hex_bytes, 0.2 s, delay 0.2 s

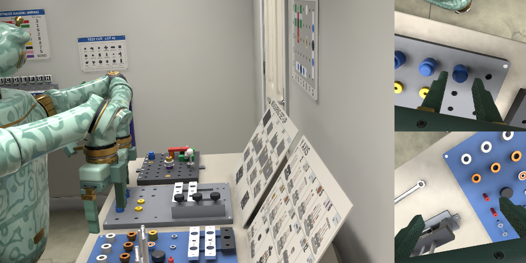R -211 432 946, 0 100 0, 30 0 95, 110. L -258 553 1433, 0 100 0, 2 0 100, 37. Base. Camera 599, -2 27 96, 100 6 0

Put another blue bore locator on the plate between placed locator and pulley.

80080080080080080000080D80586B800800800AAF800800800
